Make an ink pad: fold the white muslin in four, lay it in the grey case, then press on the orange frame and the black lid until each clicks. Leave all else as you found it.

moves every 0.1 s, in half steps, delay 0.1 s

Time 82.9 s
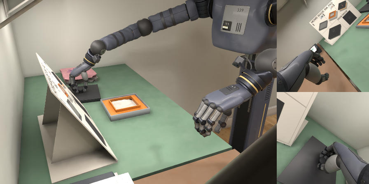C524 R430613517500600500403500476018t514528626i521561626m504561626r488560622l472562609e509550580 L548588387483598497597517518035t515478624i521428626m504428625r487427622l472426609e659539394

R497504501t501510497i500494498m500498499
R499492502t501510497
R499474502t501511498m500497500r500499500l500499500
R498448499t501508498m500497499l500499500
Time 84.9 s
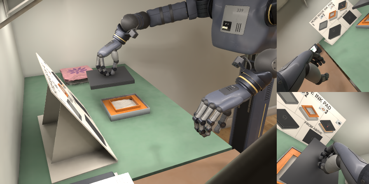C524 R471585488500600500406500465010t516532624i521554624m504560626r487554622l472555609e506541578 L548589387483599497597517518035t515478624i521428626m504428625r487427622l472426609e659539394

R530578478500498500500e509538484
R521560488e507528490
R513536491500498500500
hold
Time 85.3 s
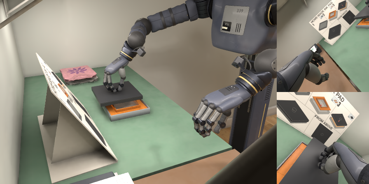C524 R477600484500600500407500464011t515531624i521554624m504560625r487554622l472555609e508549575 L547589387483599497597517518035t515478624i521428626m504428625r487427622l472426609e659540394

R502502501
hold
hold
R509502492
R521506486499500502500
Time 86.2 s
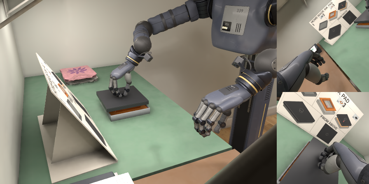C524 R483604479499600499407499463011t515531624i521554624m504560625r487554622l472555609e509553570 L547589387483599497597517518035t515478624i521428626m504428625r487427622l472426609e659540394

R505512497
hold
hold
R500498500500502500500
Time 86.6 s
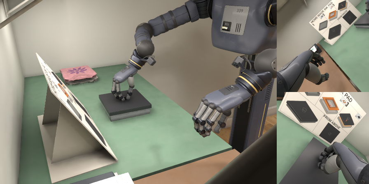C524 R485606478499600498407499463011t515531624i521554624m504560625r487554622l472555609e510554569 L547588387483599497597517518035t515478624i521428626m504428625r487427622l472426609e659540394

R500500500
R500506500
R499510502
R499512502
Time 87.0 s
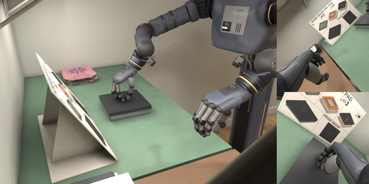C524 R485607478499600498407499464011t515531624i521554624m504560625r487554622l472555609e510555569 L547589387483599497597517518035t515478624i521428626m504428625r487427622l472426609e659540394

R502512501
R502508501
hold
hold
R500508500
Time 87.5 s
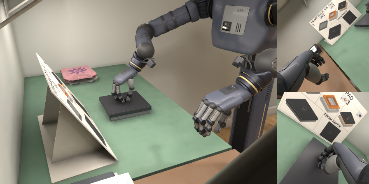C524 R485609478499600498407498464011t515531624i521554624m504560625r487555622l472555609e510556569 L548588387483599497597517518035t515478624i521428626m504428625r487427622l472426609e659540394

R500514500
R502520501
R501526503
R499530502
R499536502t501509498m500496499r501498500
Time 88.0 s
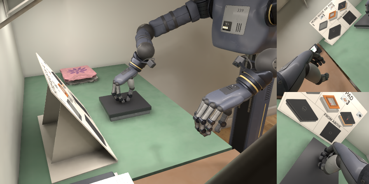C524 R485609478499600498407498464011t514531624i521554624m504560625r487555622l472555609e510556569 L548588387483598497597517518035t515478624i521428626m504428625r487427622l472426609e659540394

R499542502
R499546502
R499546502
hold
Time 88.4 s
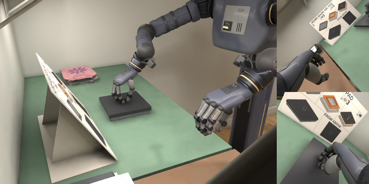C524 R485609478499600497407498464011t514531624i521554624m504560625r488555623l472555609e511556569 L548588388483598496597518518035t515478624i521428626m504428625r487427622l472426609e659540394

hold
R499540502t501504500m500498500r500499499
R499534502t500501500m500500501r500501500
R499524502t500498500i500502500m500502500r500502500l500502500
R499516502500500500500t500497500i500503500m500503500r500503500l500503500
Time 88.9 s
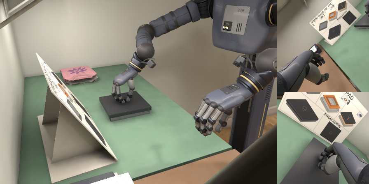C524 R485609477499600498407498464011t514531624i521554624m504560625r487556622l472555609e510557569 L548588388483598497597518518035t515478624i521428626m504428625r487427622l472426609e659540394

R500508500t500495500i500505500m500505500r500504500l500505500
R500502500499502502500t501491501i500513501m500509501r500509499l498511500
R502500501t501488501i500513501m500511501r500513499l500512500
R502498501t501489501m500509500l500510500
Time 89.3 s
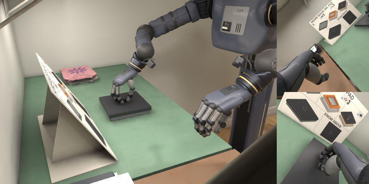C524 R485609477499600498407498465020t514528623i521560625m504565625r487561622l472562609e510557569 L548589387483599497597517518035t515478624i521428626m504428625r487427622l472426609e659540394

R501488503t501491501i500504500l501506500
R501472503t501495501i500502500m500499500
R506446502t500503500l501502500
R517428505t500506500e487466507
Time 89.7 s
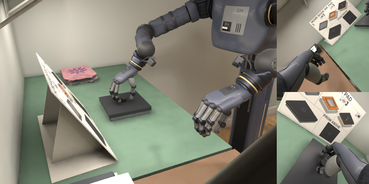C524 R485606478499600497406498465041t515516624i521570625m504573625r487572621l472572609e510556569 L547588387483599497597517518035t515478624i521428626m504428625r487427622l472426609e659540394

R543424516t500506500m500499500e488466513
R568430525e491474514
R577438528
R571446526
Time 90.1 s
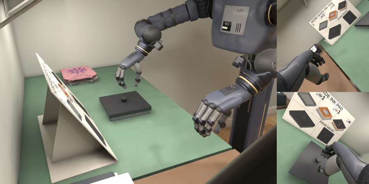C524 R494591481498600497406497465033t515522624i521571625m504571625r487572621l473573609e508549572 L547588387483599497597517518035t515478624i521428626m504428625r487427622l472426609e659540394

R553464518
R532480510
R515490505
hold
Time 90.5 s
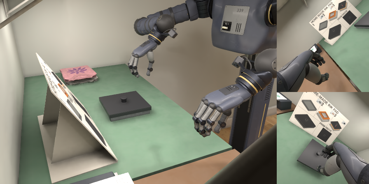C524 R506582485498600497406497465033t515523624i521571625m504571625r487572621l473573609e507548572 L548588387483599497597517518035t515478624i521428626m504428625r487427622l472426609e659539394

hold
hold
hold
hold
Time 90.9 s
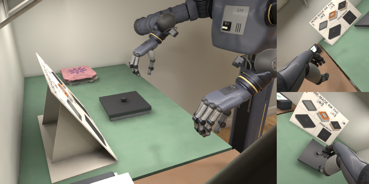C524 R506582485499600497406498465033t515523624i521571625m504571625r487572621l473573609e507547572 L547588387483599497597517518035t515478624i521428626m504428625r487427622l472426609e659539394

hold
hold
hold
hold
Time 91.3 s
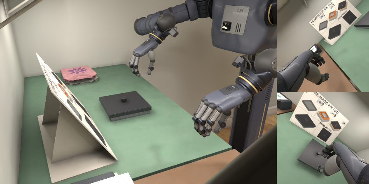C524 R506582485499600498406498465033t515523624i521571625m504571625r487572621l473573609e507547572 L547588387483599497597517518035t515478624i521428626m504428625r487427622l472426609e659539394

done
